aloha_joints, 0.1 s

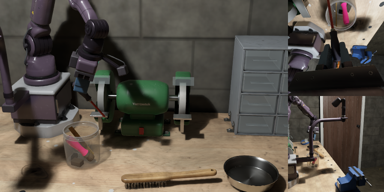R joints 39 21 -8 106 -6 72 -50, 214 -251 255, -33 14 -93, 8 -98 -18, 20. Camera 479 -1205 617, -8 92 -38, 100 8 -1
[0.677, 0.375, -0.137, 1.849, -0.097, 1.260, -0.877, 0.22]

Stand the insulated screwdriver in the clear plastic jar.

[0.673, 0.316, -0.203, 1.942, -0.226, 1.293, -0.810, 0.00]
